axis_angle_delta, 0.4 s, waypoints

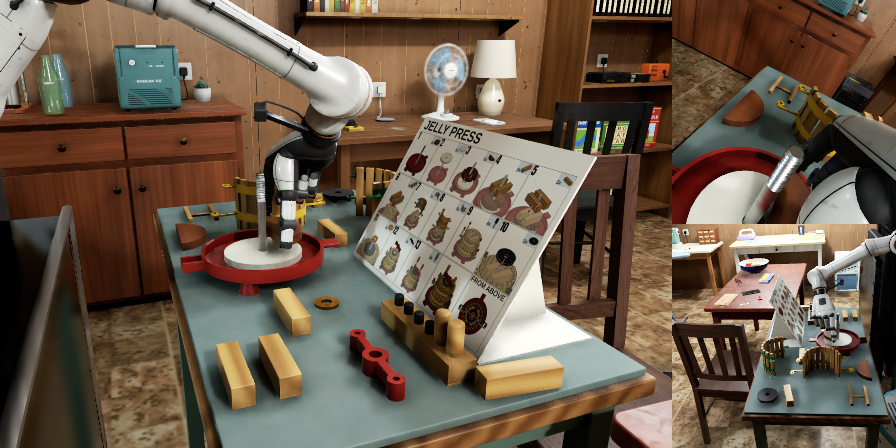R 570 -57 99, -20 3 -98, 11 99 1, 88, tips 21 -8 177, 21 139 178, 9 64 89, -14 60 80, -31 59 73. Base. Camera 225 -959 414, 44 84 -31, 89 -46 0

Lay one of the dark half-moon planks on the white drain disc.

position: -0.3 0.0 -0.9; gripper: 7.3; thumb: 0.1 1.9 0.3; index: 0.1 -1.9 0.3; middle: 0.0 -0.1 0.0; ring: 0.0 0.0 0.0; little: 0.1 0.0 0.0
base: 0.0 0.0 0.0
